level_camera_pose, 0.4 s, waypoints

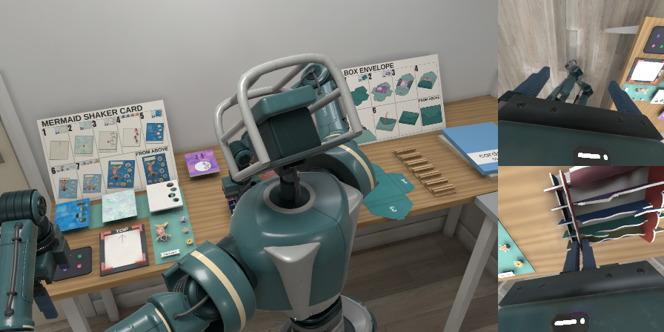R -56 941 1048, 0 100 0, 96 0 29, 7. L -406 705 570, 0 100 0, -12 -1 99, 110. Base. Camera 1005, -2 60 80, 100 4 0
R486735512500600500596500529007 L398676393500600500488499599110 B500500500

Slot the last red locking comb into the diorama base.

R486724512500600500596500529047
